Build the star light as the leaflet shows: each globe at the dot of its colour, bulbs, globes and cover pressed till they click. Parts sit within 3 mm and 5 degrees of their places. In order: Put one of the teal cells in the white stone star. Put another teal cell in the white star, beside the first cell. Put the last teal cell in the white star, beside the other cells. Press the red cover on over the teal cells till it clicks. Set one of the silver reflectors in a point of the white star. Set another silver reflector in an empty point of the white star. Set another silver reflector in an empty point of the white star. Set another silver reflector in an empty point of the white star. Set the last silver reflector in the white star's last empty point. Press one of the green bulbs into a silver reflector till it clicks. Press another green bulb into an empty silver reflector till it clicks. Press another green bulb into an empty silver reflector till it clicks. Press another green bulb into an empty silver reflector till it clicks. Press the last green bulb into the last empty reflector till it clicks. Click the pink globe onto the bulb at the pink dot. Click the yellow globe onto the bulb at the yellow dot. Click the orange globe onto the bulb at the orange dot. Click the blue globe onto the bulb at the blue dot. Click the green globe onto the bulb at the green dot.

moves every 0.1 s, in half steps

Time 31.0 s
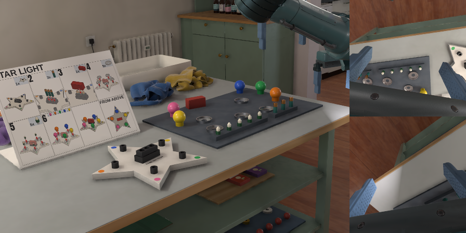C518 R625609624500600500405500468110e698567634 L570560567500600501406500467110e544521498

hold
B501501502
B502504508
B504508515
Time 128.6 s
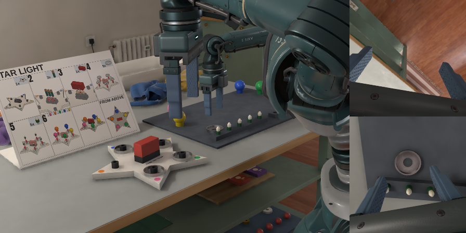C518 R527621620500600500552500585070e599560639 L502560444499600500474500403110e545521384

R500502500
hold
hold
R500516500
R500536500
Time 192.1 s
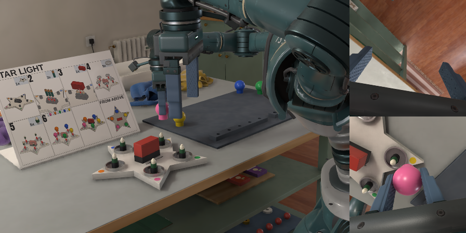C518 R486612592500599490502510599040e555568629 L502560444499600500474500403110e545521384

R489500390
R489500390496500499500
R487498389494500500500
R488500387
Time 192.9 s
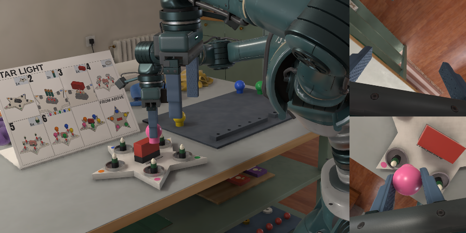C518 R481612545500599485502515599040e532572610 L502560444499600500474500403110e545521384

R494514441497500500500
R498518466
R498518485
R498514496
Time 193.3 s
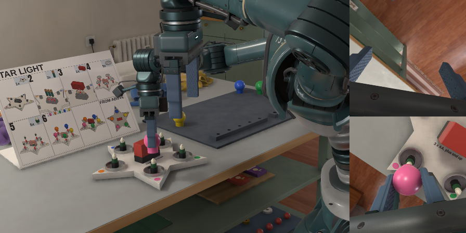C518 R481616539500599484502516599040e529574604 L502560444499600500474500403110e545521384

R500510500
hold
hold
hold
R499520501
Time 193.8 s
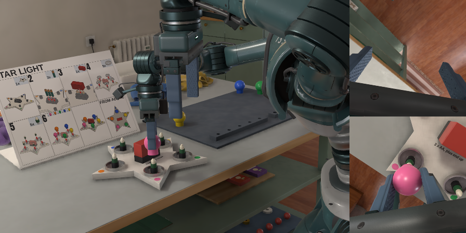C518 R481617539500599484502516599040e529575604 L502560444499600500474500403110e545521384

R500536503
R501538501
R500528500
R500520500
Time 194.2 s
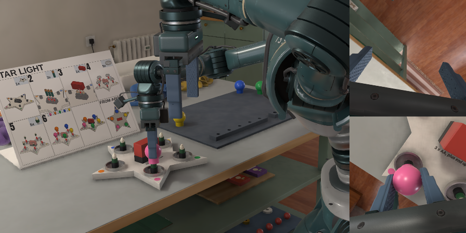C518 R481624539500599484502516599040e530578604 L502560444499600500474500403110e545521384

R500514500
R500508500
R500506500
R501504499
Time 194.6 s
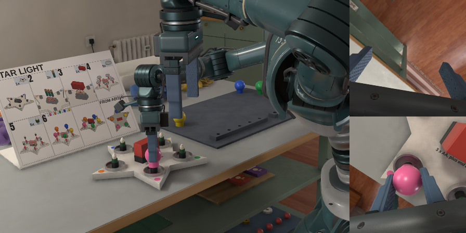C518 R481626539500599484502516599040e530579604 L502560444499600500474500403110e545521384

R500504497
R500502497
R500502497
R500502497503500500500
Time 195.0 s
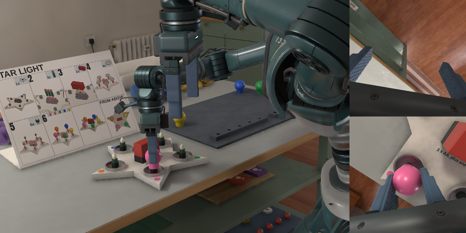C518 R481626539500599484502516599040e530579604 L502560444499600500474500403110e545521384

R500504497508500500500
R500506497516500501500
R501508499521500500500
R500510500520500499500
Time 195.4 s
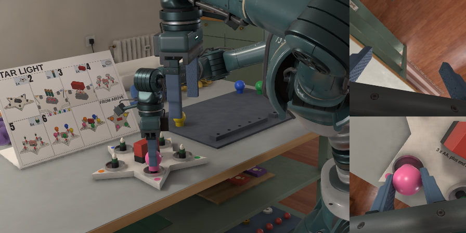C518 R481628538500600494502506600040e527578600 L502560444499600500474500403110e545521384

R500512500514500499500
R500518500
R500522500
R500528500
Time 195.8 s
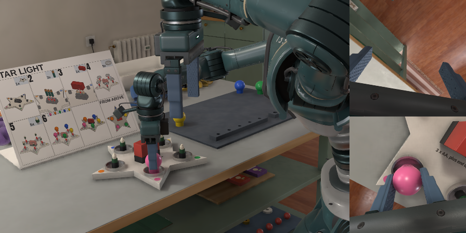C518 R481629538500600500502500600040e526578598 L503560444499600500474500403110e545521384

R501532501
R501522501
R501512501
R501504501
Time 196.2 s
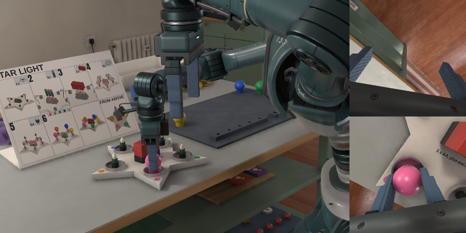C518 R481629538499600500502500600040e526578598 L502560444499600500474500403110e545521384

R501496501
hold
hold
hold
R501494501500500500518
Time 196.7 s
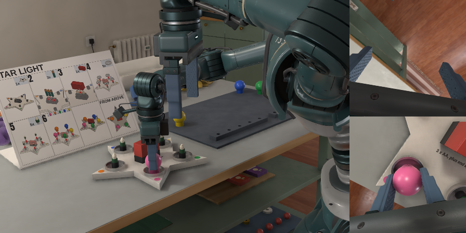C518 R481629538500600501502499600040e526578598 L502560444499600500474500403110e545521384

hold
hold
hold
R499502499
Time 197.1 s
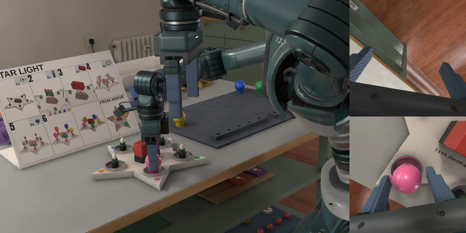C518 R481628538500600501502499600058e526577598 L502560444499600500474500403110e545521384

hold
R500490500
R501468501
R502448510
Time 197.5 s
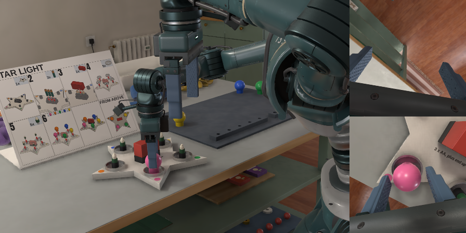C518 R481627538500600501502499600058e526576598 L502560444499600500474500403110e545521384

R504436528
R510442555
R514460583
R518482602
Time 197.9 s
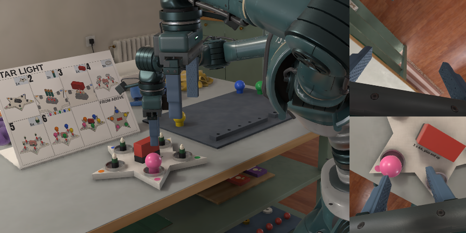C518 R482615546499600500502500600058e529571607 L502560444499600501474500403110e545521384

R518494608
R518500608
R518500608
R520500609
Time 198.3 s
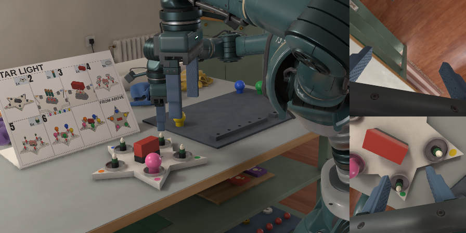C518 R487613572499600500502500600058e543569621 L502560444499600501474500403110e545521384

R521502608
R518502608
R518500608
R518500608
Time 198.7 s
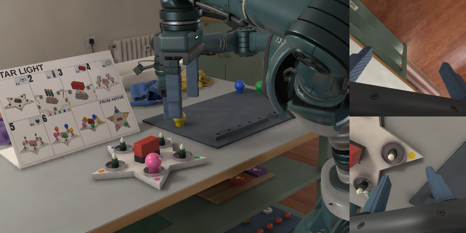C518 R491614595500600500502500600058e557567631 L502560444499600501474500403110e545521384

R518500608
R518500608
R520500609500500500500
R518506605
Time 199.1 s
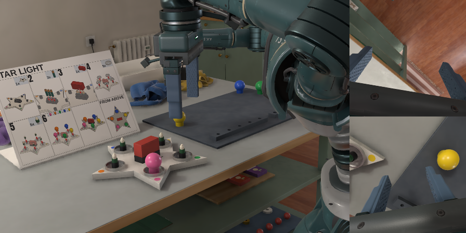C518 R495614618500600500502500600058e568565636 L502560444499600501474500403110e545521384

R518516600
R514526580
R508532553
R506532527
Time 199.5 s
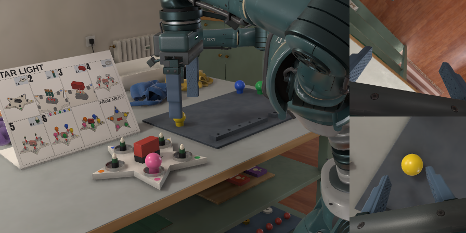C518 R498618635500600499502501600058e573565637 L502560444499600500474500403110e545521384

R502522510
R500512503
hold
hold
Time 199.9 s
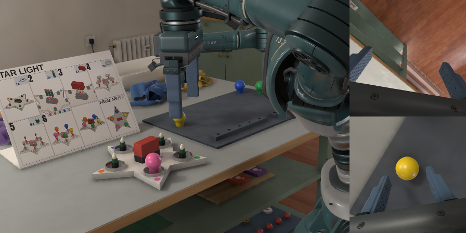C518 R499622637500600500502500600058e574566637 L502560444499600500474500403110e545521384

hold
R501520499
R501540499
R501550499
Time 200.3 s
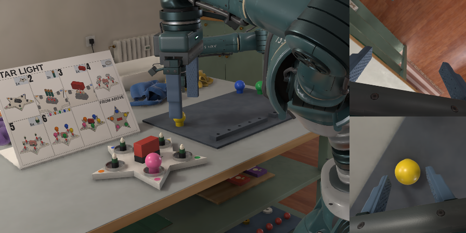C518 R499627636500600500502500600058e574567637 L502560444499600500474500403110e545521384

R500546500e499504499
R500532500e499502499
R500516500
R500506500
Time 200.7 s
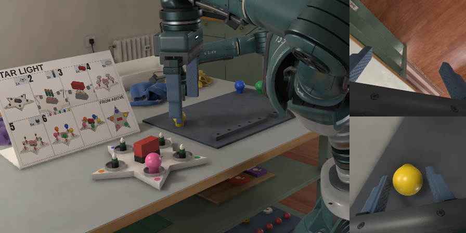C518 R499633636500600500502500600058e573569636 L502560444499600500474500403110e545521384

hold
hold
R500500500500500500460
R500500500500500500460
R500500500500500500460
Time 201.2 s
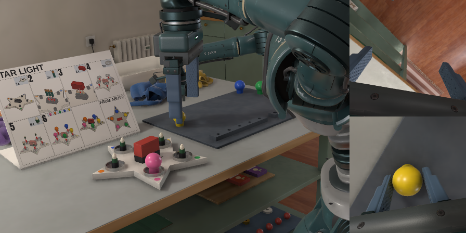C518 R499633637500600500502500600047e573569636 L502560444499600500474500403110e545521384

R500500500500500500460
R500500500500500500490
R500500500500500500490
R500496500500500500490
R500478500499500499500
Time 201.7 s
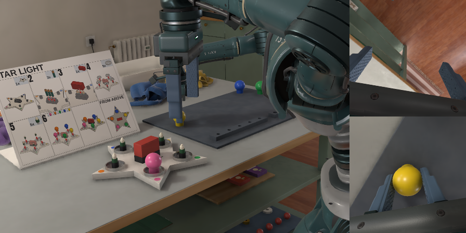C518 R499633637500600500502500600041e573569636 L502560444499600500474500403110e545521384

R500454497497500500500
R497430489494500500500
R493416475494500500500
R486426447493500499500
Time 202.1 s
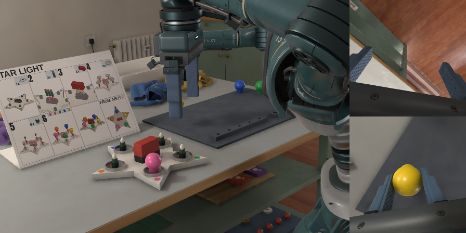C518 R498617633499600496502504600041e573565637 L502560444499600500474500403110e545521384

R477446420493500499500
R472472402490500499500
R470490393492500500500
R470498390492500500500
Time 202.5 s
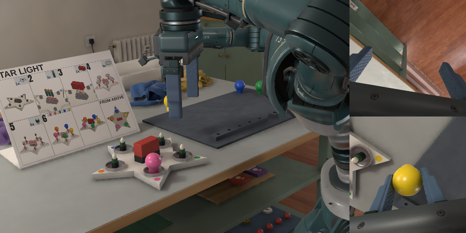C518 R492612612500600491502509600041e566565635 L502560444499600500474500403110e545521384

R470500390492500500500
R472504397492500500500
R474508406492500500500e452508476
R479512430
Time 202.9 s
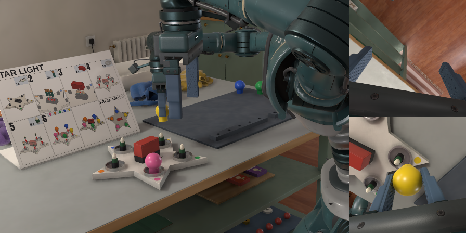C518 R486613591500599485502515599041e555568630 L502560444499600500474500403110e545521384

R486514455496500502500
R495516476497500500500
R497516492
R499512499
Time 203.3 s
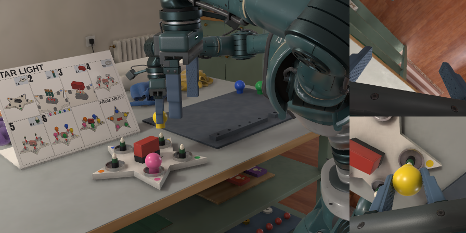C518 R485616586500599484503516599041e552570628 L502560444499600500474500403110e545521384

R500508500
hold
hold
hold
R501518501
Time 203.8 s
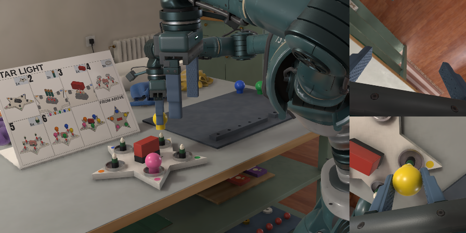C518 R485617586500599484502516599041e552570628 L502560444499600500474500403110e545521384

R501536501
R501540501
R500528500
R500520500
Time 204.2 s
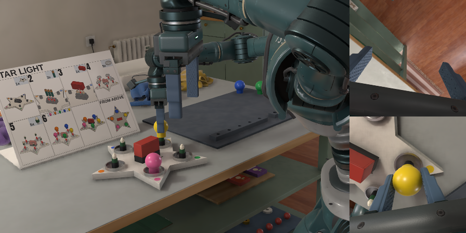C518 R485623587500599484502516599041e553573627 L502560444499600500474500403110e545521384

R500514500
R500508500
R500506500500500500500
hold
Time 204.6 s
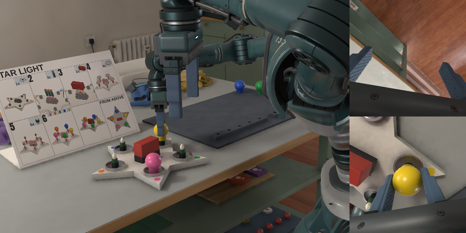C518 R485626586500599484502516599041e553574627 L502560444499600500474500403110e545521384

R500502497
R500502497
R500502494
R500504497503500500500
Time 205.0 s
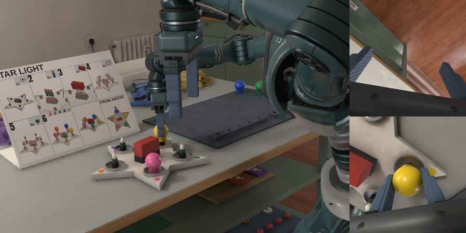C518 R485627586500599484502516599041e553574627 L502560444499600500474500403110e545521384

R500504500508500500500
R500506500516500501500
R500506497521500500500
R500510497520500499500
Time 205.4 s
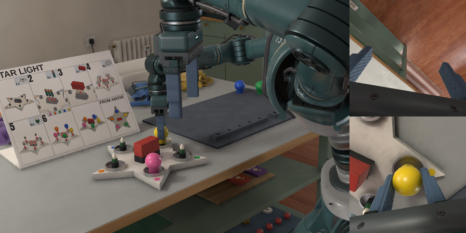C518 R485628586499600494502506600041e551573626 L502560444499600500474500403110e545521384

R500512497514500499500
R501518501
R501522501
R501528501
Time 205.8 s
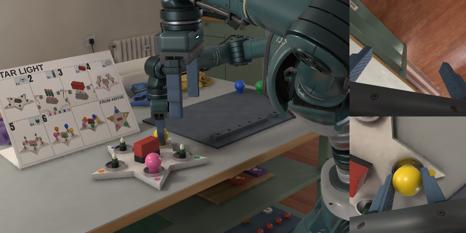C518 R485629585499600500503500600041e549574624 L503560444499600501474500403110e545521384

R501532501
R501522501
R503510500
R503500500
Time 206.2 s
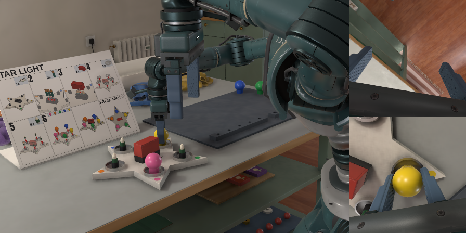C518 R485630585499600501503500600041e549574624 L502560444499600501474500403110e545521384

R503494500
R503492500
hold
hold
R500492500500500500517
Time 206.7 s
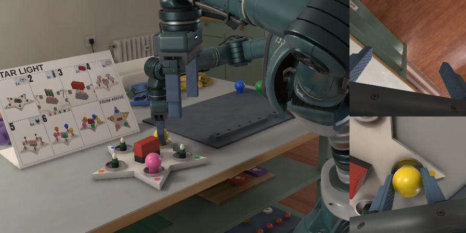C518 R485630585500600501503499600041e549574624 L502560444500600500474500403110e545521384

R500492500
hold
hold
hold
hold
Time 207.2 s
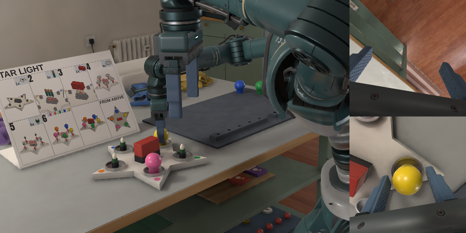C518 R485629586500600501503499600058e549573625 L502560444499600500474500403110e545521384

R500488500
R500468500
R510452509
R528446528
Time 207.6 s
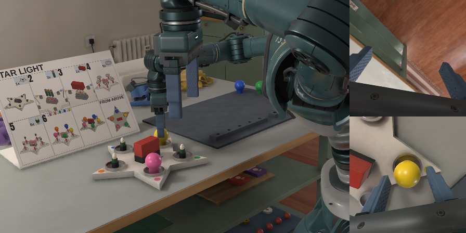C518 R485624586500600501503499600058e549571626 L502560444499600500474500403110e545521384

R548456548
R563474568
R575490578
R581500581
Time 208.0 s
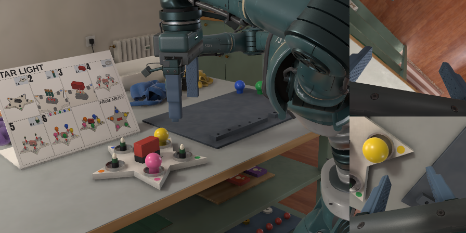C518 R498617599499600501503499600058e565567634 L502560444500600501474500403110e545521384

R579500579
R578500581
R578500581
R579502579
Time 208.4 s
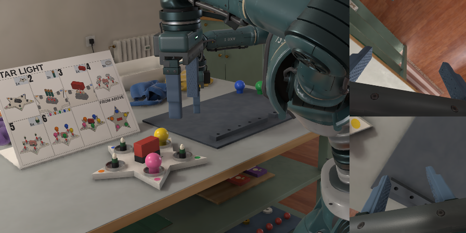C518 R515617616499600500503500600058e587562639 L502560444500600501474500403110e545521384

R578500581
R578500581
R578500581
R579502579
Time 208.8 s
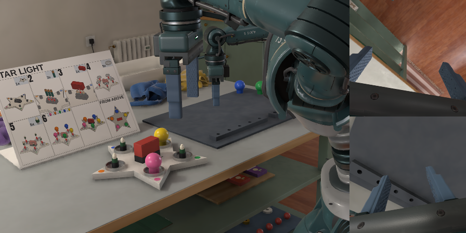C518 R532617633499600500503500600058e607555638 L502560444499600501474500403110e545521384

R579500579
R578500581e565474478
R578500581e558480477
R578500581
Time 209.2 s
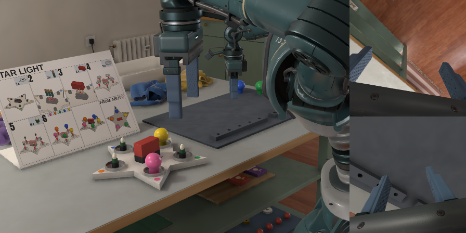C518 R549617650499600500503500600058e621549633 L502560444499600500474500403110e545521384

R579500579
R581502581
R578500581
R578500581
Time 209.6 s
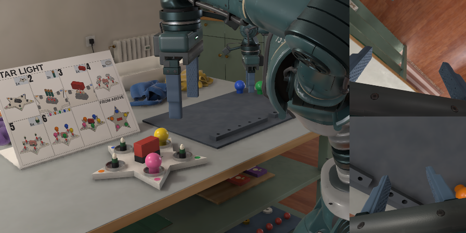C518 R564617665500600500503500600058e628545629 L502560444499600500474500403110e545521384

R578500581e511500494
R578500581e504504498
R578502578e500510503
R575506575
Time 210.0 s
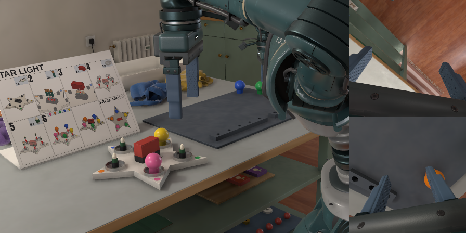C518 R582617684499600500503500600058e630546629 L502560444499600500474500403110e545521384

R561512563
R543520544
R524520527
R511516512
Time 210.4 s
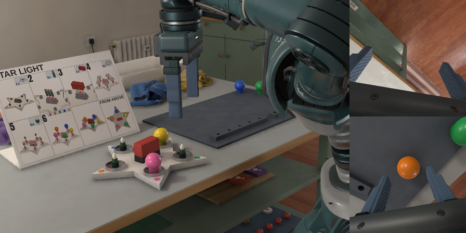C518 R592620695499600500503500600058e627547630 L502560444499600500474500403110e545521383

hold
R500504500
hold
R500500500499500499500
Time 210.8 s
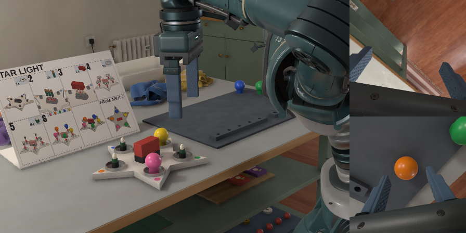C518 R593622695499600500503500600058e627548631 L502560444499600500474500403110e545521383

hold
hold
R500518497
R500538494
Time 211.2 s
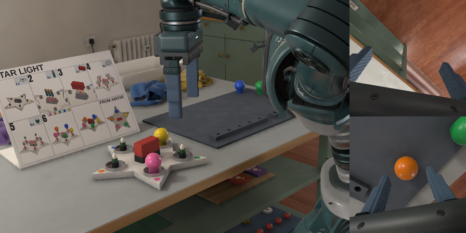C518 R593623695500600500503500600058e626548631 L502560444499600500474500403110e545521384

R500548494
R499546499
R500532500
R500518500
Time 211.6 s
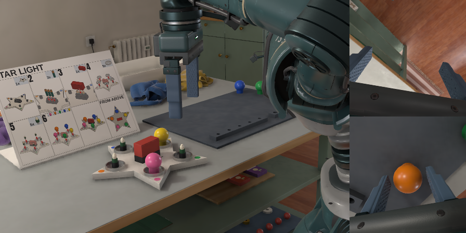C518 R593632694500600499503501600058e624549632 L502560444499600500474500403110e545521383

hold
hold
hold
R500500500500500500460
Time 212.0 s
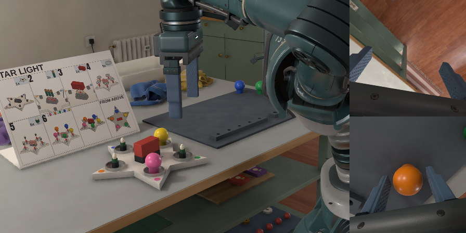C518 R593633694500600500503500600057e624549632 L502560444499600500474500403110e545521383

R500500500500500500460
R500500500500500500460
R500500500500500500460
R500500500500500500490
R500500500500500500490
